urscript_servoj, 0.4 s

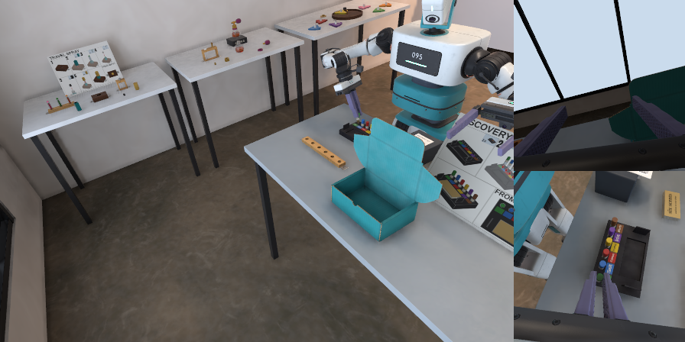R joints 45 59 -42 134 -87 88 -33, 309 -143 71, -6 44 -90, 99 15 0, 13. L joints -7 52 49 131 -120 67 4, 481 472 308, 97 3 -23, 0 -99 -12, 128. Torso joints 342. Base. Camera 1302 870 875, -31 -72 -61, -86 49 -14
servoj([0.7785, 1.0333, -0.7266, 2.3383, -1.5103, 1.5337, -0.5744]) # right
rq_move(230) # right
servoj([-0.1197, 0.8997, 0.8493, 2.2792, -2.0988, 1.1613, 0.0663]) # left
rq_move(0) # left
set_torso([0.342])
set_base([0.000, 0.000, 0.0000])

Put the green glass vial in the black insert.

servoj([0.7677, 1.0383, -0.7292, 2.3416, -1.5173, 1.5258, -0.5794]) # right
rq_move(255) # right
servoj([-0.1186, 0.9018, 0.8482, 2.2788, -2.0990, 1.1618, 0.0680]) # left
